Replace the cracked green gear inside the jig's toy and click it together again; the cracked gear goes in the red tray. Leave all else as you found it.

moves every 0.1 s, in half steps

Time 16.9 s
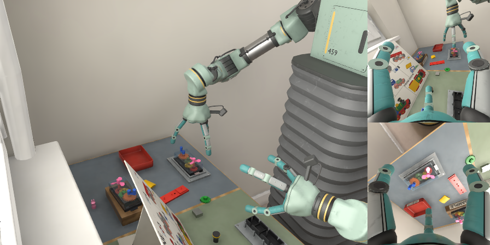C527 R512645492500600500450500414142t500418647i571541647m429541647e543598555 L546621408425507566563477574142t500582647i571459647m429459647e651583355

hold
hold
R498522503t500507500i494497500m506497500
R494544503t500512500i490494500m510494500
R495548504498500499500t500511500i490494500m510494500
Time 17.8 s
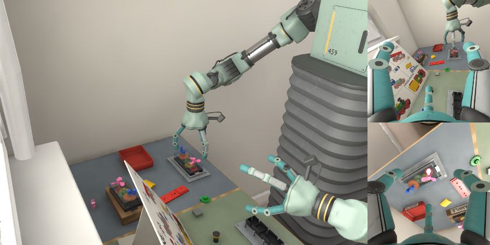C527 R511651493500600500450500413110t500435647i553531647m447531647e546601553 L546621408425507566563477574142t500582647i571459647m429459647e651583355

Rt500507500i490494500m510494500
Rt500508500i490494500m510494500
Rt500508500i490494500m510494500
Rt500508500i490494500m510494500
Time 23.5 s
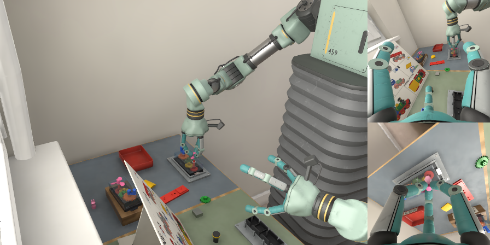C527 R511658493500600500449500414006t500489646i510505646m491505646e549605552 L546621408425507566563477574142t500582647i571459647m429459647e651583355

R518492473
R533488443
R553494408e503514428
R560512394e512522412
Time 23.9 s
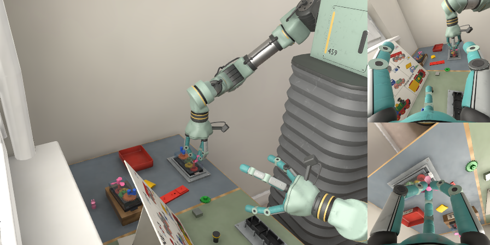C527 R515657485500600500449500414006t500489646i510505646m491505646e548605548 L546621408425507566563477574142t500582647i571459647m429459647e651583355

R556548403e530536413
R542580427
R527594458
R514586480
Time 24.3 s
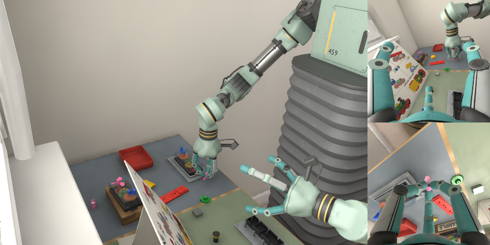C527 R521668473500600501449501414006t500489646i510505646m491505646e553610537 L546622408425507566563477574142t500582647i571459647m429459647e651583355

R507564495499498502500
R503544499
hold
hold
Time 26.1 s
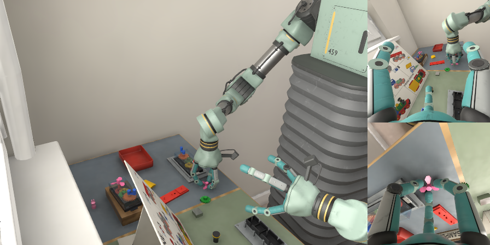C527 R522676473500600500450500413025t500479646i518510646m482511646e556613534 L546621408425507566563477574142t500582647i571459647m429459647e651583355

Rt500499500
Ri501501500
R501492503
R501470503
R499442506
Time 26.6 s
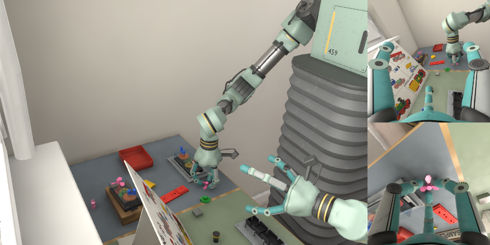C527 R522674473500600500450500413028t500478646i519511646m481511646e556613535 L546621408425507566563477574142t500582647i571459647m429459647e651583355

R490410522
R477392544
R455406578
R436434606
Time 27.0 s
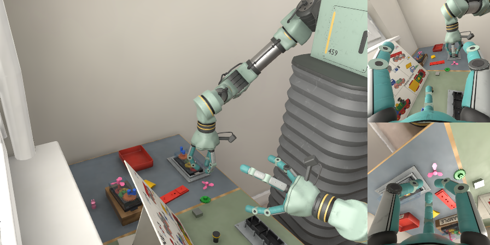C527 R518660479499600500450500413028t500478646i519511646m481511646e551609540 L546621408425507566563477574142t500582647i571459647m429459647e651583355

R423462629e479466585
R419476636e486470584
R425484630e492474574
R434488614e494476561
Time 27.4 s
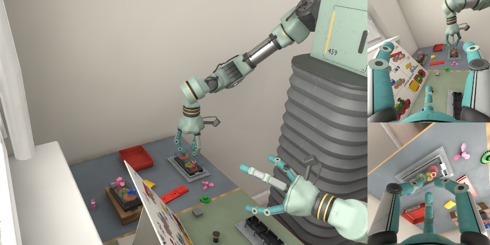C527 R506657498500600500450500413028t500478646i519511646m481511646e548604553 L546621408425507566563477574142t500582647i571459647m429459647e651583355

R454494582
hold
R490500522500502500500
hold
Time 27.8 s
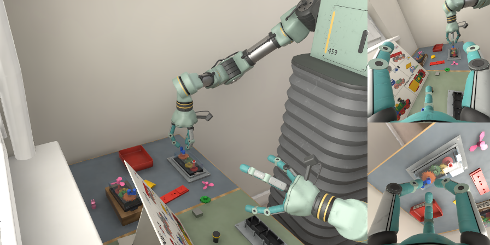C527 R502657506500600500450500413028t500478646i519511646m481511646e548602559 L546621408425507566563477574142t500582647i571459647m429459647e651583355

hold
hold
hold
R502516501500496500500
R501534503500494500500
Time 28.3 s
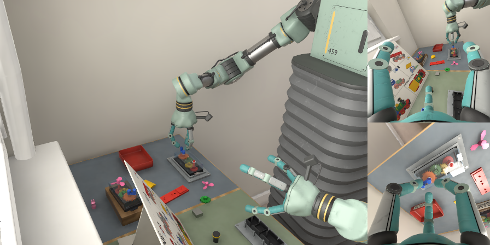C527 R501658506500600500450500413028t500478646i519511646m481511646e548602559 L546621408425507566563477574142t500582647i571459647m429459647e651583355

R501544503
R501538503500496500500
R502524501
hold
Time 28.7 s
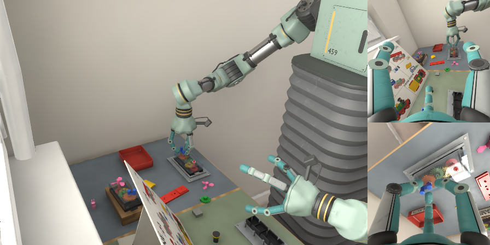C527 R501664506500600500452500412028t500478646i519511646m481511646e550604557 L546621408425507566563477574142t500582647i571459647m429459647e651583355

hold
hold
hold
Rt500503500i497498500m503498500
Rt500504500i496498500m504498500
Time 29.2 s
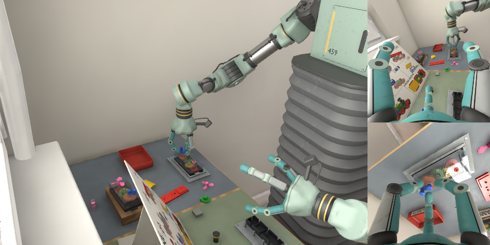C527 R501664506500600500452500412025t500479646i518510646m482510646e550604557 L546621408425507566563477574142t500582647i571459647m429459647e651583355

Rt500504500i496498500m504498500
Rt500504500i496498500m504498500
Rt500504500i496498500m504497500
Rt500504500i496498500m504497500
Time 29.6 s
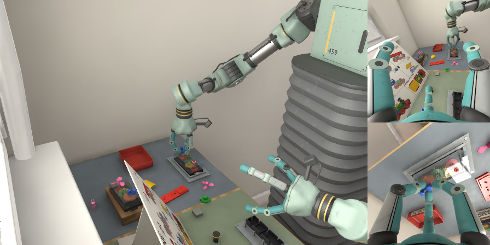C527 R501664506500600500452500412015t500485646i513508647m487507647e550604557 L546621408425507566563477574142t500582647i571459647m429459647e651583355

Rt500504500i496497500m504497500
Rt500504500i496497500m504498500
Rt500504500i498499500m503499500
Rt500501499i496498498m504498498
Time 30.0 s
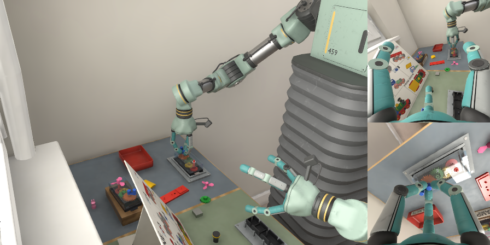C527 R501664506500600500452500412009t500488647i512507647m489506648e550604557 L546621408425507566563477574142t500582647i571459647m429459647e651583355

Rt500506497i490494494m510494494
Rt500510494i484491490m516491490
Rt500512493i483491489m516491489
R502494501i484491490
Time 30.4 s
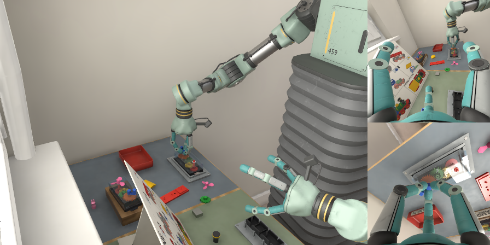C527 R501664506500600500452500412006t500489646i510507646m491504646e550604557 L546621408425507566563477574142t500582647i571459647m429459647e651583355

R502490501t500511494m515492491
R502486501t500509496i487491492m512494493
R501482503t500507497i489492494m510496495
Rt500509496i488491492m512495493
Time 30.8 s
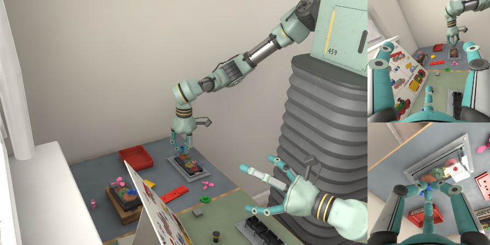C527 R501663506500600500452500412007t500488646i510506647m491504646e550604558 L546621408425507566563477574142t500582647i571459647m429459647e651583355

Rt500508496i489492493m510496494
R502494501
hold
hold
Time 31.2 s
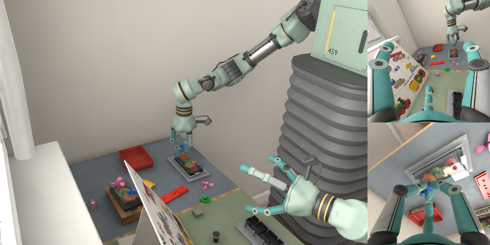C527 R501662506500600500452500412007t500488646i511505646m491505646e550604558 L546621408425507566563477574142t500582647i571459647m429459647e651583355

hold
R497486526
R493476556t500509495i487493492m510493494
R485480598500502500500
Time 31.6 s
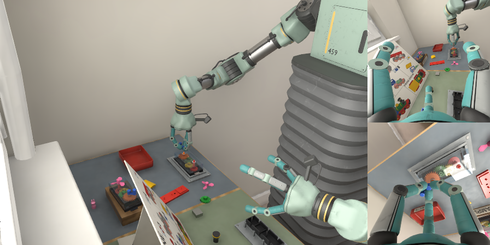C527 R501660510500600500452500412007t500488646i511505646m491505646e549603560 L546621408425507566563477574142t500582647i571459647m429459647e651583355

R481494623i486493492m511493494
R477528630500504500500t500510495m511493493e526496566
R479558620m512493493
R486578584
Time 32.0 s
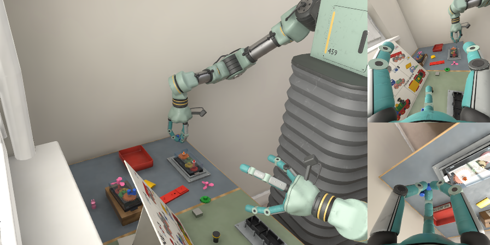C527 R497664528500600500450500413006t500488646i510506646m491505646e553601571 L546621409425507566563477574142t500582647i571459647m429459647e651583355

R493582552i486492491
R499568522t500511494i485491490m513492491
R502550508i484491490m514491491
R502528504
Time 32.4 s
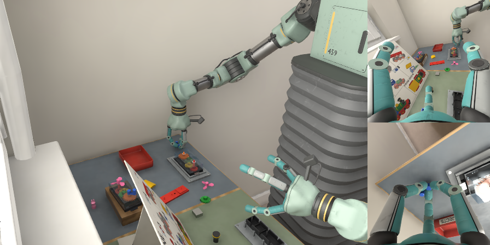C527 R497675532500600500450500413006t500488646i510505646m491505646e555604570 L546621408425507566563477574142t500582647i571459647m429459647e651584355

Rt500512494
hold
hold
hold
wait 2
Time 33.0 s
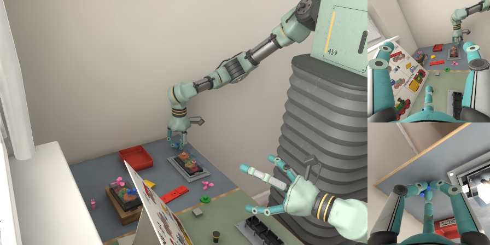C527 R497676532500600500450500413006t500488646i510505646m491505646e556605570 L546621408425507566563477574142t500582647i571459647m429459647e651583355

hold
R501498498
hold
hold
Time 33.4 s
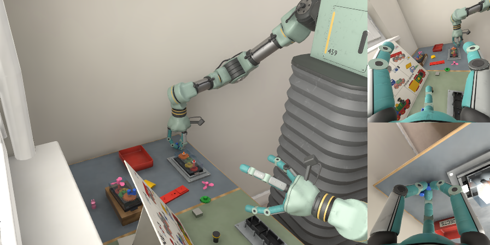C527 R497676532500600500450500413006t500488646i510505646m491504646e556605569 L546621408425507566563477574142t500582647i571459647m429459647e651583355

hold
R502498501t500509495i488493493m511494494
Rt500503498i496498498m504498498
Rt500499500i501500500m499500500
Rt500498500i502501500m498501500
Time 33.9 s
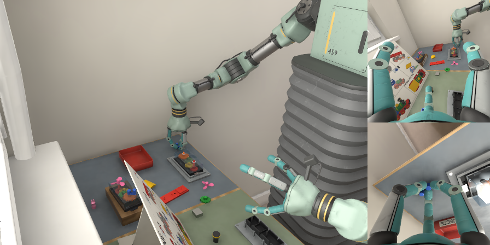C527 R497676532500600500450500413009t500487646i511506646m490505646e556605569 L546621408425507566563477574142t500582647i571459647m429459647e651584355

Rt500497500i503502500m497502500
R502498501t500496500i504502500m496502500
Rt500487500i512507500m487508500
Rt500476500i521513500m478514500
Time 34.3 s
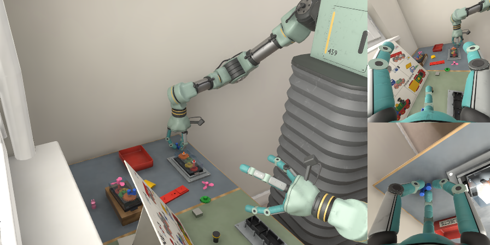C527 R497676532500600500450500413025t500478646i518510646m482509646e556605569 L546621408425507566563477574142t500582647i571459647m429459647e651584355

Rt500466499i530518499m469519499
Rt500464497i530518498m471517498
Rt500485500i525515497m477514498
Rt500500501i522513498m494503500
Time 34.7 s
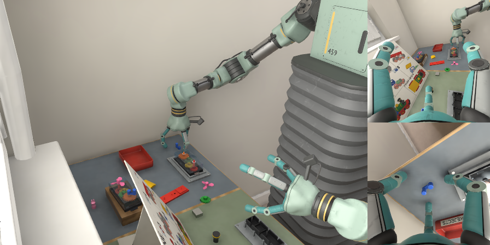C527 R496676533500600501450501413088t500444645i538522644m451528645e555605570 L546621409425507566563477574142t500582647i571459647m429459647e651584355

Rt500508502i521512499m503498502
Ri521512499m507496502
R507494488i521512500
R507472488
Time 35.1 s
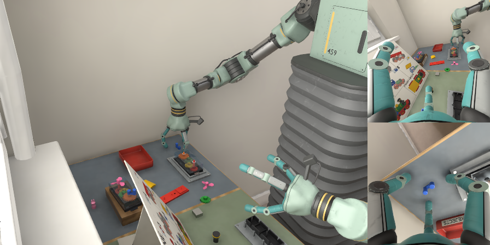C527 R496676534500600501450501413081t500451646i540524644m457525647e555604570 L546621409425507566563477574142t500582647i571459647m429459647e651584355

R510444483i522512500
R516414461i521511500
R523402441i506503501
R532416405i496499502
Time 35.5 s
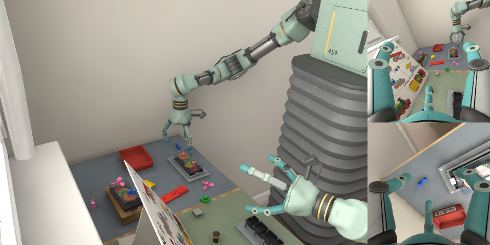C527 R498665528500600500450500413094t500451647i558532645m457525647e554602572 L547621408425507566563477574142t500582647i571459647m429459647e651584355

R542444376i491497502
R549468355i489495501e479518416
R551484349500502500500i489494500e483524402
R547494359e489526399
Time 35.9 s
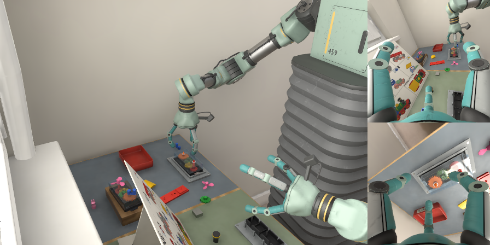C527 R505660507500600500450500413085t500451647i546527647m457525647e551603563 L546621408425507566563477574142t500582647i571459647m429459647e651583355

R541506378i495497500
R529508418
R517508454
hold
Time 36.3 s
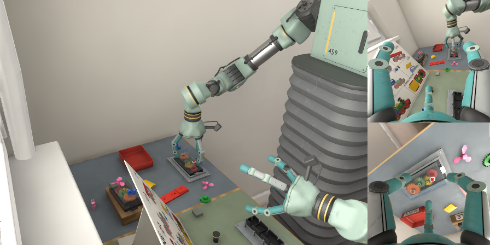C527 R509661494500600501450500414082t500451647i543525647m457525647e550606552 L546621408425507566563477574142t500582647i571459647m429459647e651583355

R502502497
hold
hold
hold
hold
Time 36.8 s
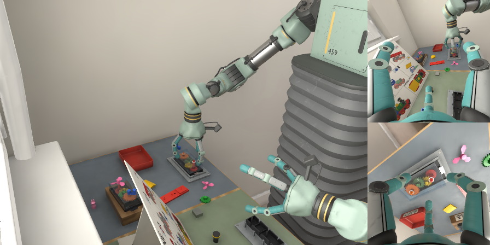C527 R509662494500600500450500414082t500451647i543525647m457525647e550606551 L546621408425507566563477574142t500582647i571459647m429459647e651583355

R502518501
R502536501
R502546501
R503542499
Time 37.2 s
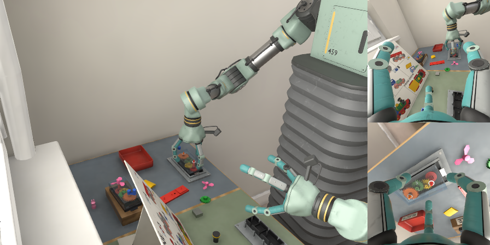C527 R509666494500600500450500414082t500451647i542525647m457525647e552608550 L546621408425507566563477574142t500582647i571459647m429459647e651583355

R502528501
hold
hold
hold
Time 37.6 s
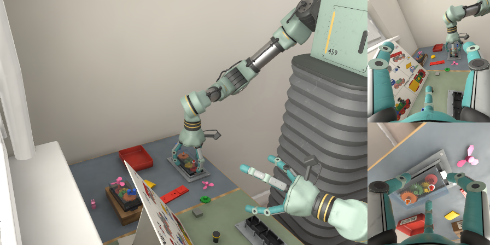C527 R509669494500600500450500414082t500451647i542525647m457525647e553609549 L546621408425507566563477574142t500582647i571459647m429459647e651583355

hold
Rt500504500i496498500m504498500
Rt500505500m504497500
Rt500505500i496497500m504497500
Rt500505500i496497500m504497500
Rt500505500i496497500m504498500
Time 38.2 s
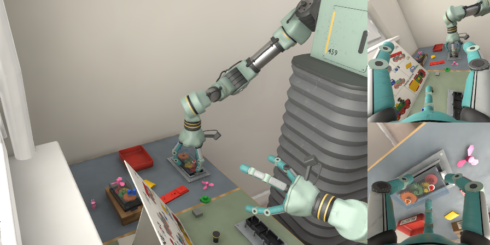C527 R509669494500600500450500414072t500457647i538522647m461522647e553609549 L546621408425507566563477574142t500582647i571459647m429459647e651583355

Rt500505500i495498500m505498500
Rt500501500i495498500m505498500
Rt500499500i495498500m501500500
Rt500504499i495497499m505497499
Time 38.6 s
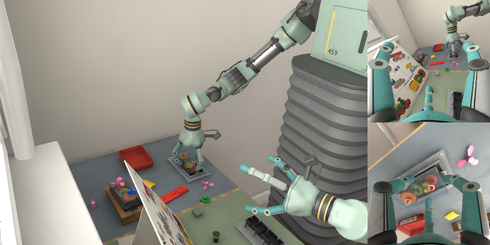C527 R509669494500600500450500414066t500458647i534520647m464521647e553609549 L546621408425507566563477574142t500582647i571459647m429459647e651583355

Rt500512498i489493497m512492497
Rt500518496i482489494m519488494
Rt500517495i481489493m519488493
R502494501
R502486501
R501472503t500516496i483490494m518487494
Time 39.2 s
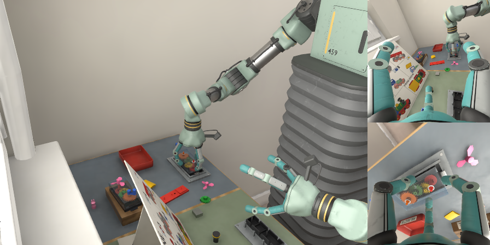C527 R509669494500600500450500414061t500461646i532519646m466520646e553609549 L546621408425507566563477574142t500582647i571459647m429459647e651583355

R501456503
R497442501
R476436486
R449434468
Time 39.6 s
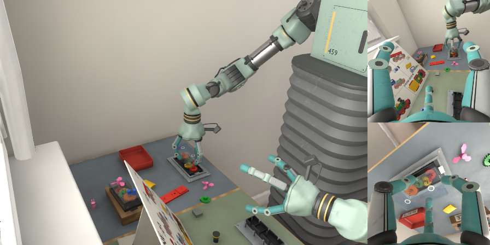C527 R507661493499600500450500414061t500461646i532519646m466520646e550607550 L547621408425507566563477574142t500582647i571459647m429459647e651583355

R418450446
R398478434
R399522435
R413558443
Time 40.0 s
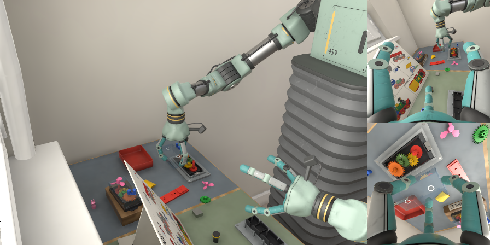C527 R493659484501600500449500414061t500461646i532519646m466520646e543600537 L546622408425507566563477574142t500582647i571459647m429459647e651583355

R443578462
R469580482i483489494m518486494
R489564496
R498546503
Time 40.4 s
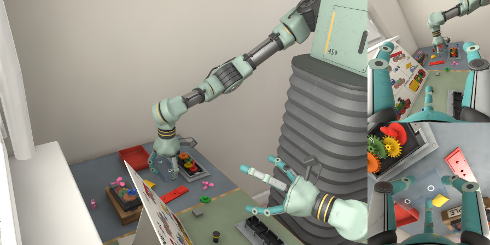C527 R487670480501600500450501414061t500461646i532519646m466520646e541597523 L546621408425507566563477574142t500582647i571459647m429459647e651583355

R502528504
hold
R503504502
hold
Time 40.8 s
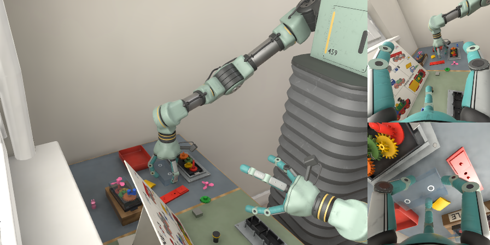C527 R487673480500600500450500414061t500461646i532519646m466520646e542597522 L546621408425507566563477574142t500582647i571459647m429459647e651583355

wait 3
R502496504i484489495m517485494
R503496506
hold
hold
